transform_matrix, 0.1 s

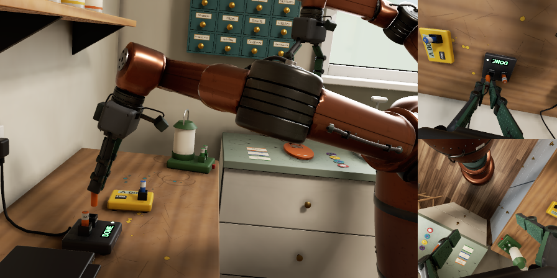R 510 13 343, 0 0 -100, 0 100 0, 138. L 567 637 127, 22 19 -96, -64 77 0, 13. Camera -209 1097 444, 69 -69 -22, -69 -72 9
right matrix: -1.000 0.002 -0.002 0.510 0.002 1.000 0.003 0.013 0.002 0.003 -1.000 0.343; gripper: 0.138
left matrix: -0.733 -0.642 0.224 0.567 -0.614 0.767 0.185 0.637 -0.291 -0.002 -0.957 0.127; gripper: 0.013

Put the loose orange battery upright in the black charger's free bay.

right matrix: -1.000 0.001 -0.001 0.510 0.001 1.000 0.003 0.014 0.001 0.003 -1.000 0.342
left matrix: -0.732 -0.644 0.222 0.563 -0.617 0.765 0.185 0.644 -0.289 -0.001 -0.957 0.122; gripper: 0.000
